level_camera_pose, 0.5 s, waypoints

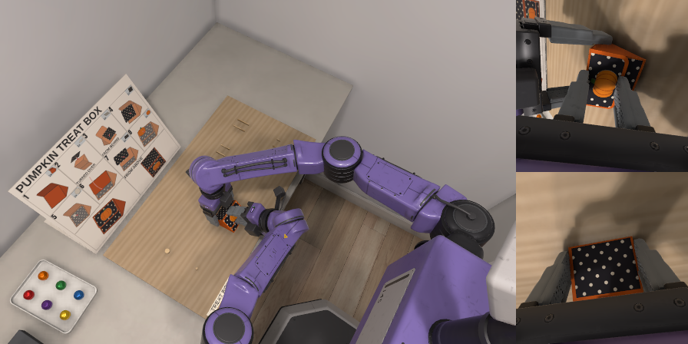R -27 1044 411, 18 98 -10, 49 0 87, 76. L 15 1018 387, -65 67 36, 59 75 -31, 33. Base. Camera 1074, 7 88 46, 100 -8 0
R493761353518598490549500587076 L504754347435567536559575469033 B500500500

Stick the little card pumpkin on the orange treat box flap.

R493761353518598490549500587070 L504754347429558539552581474033
